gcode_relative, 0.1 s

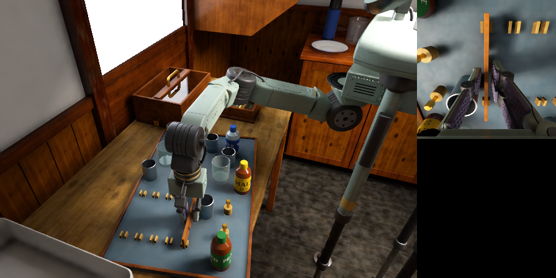R 445 557 42, 0 0 -100, 91 41 0, 18. Base. Camera 120 952 665, 45 -67 -59, -83 -55 -1

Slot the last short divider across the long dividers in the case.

G91 G1 X0.2 Y-0.3 Z-0.4
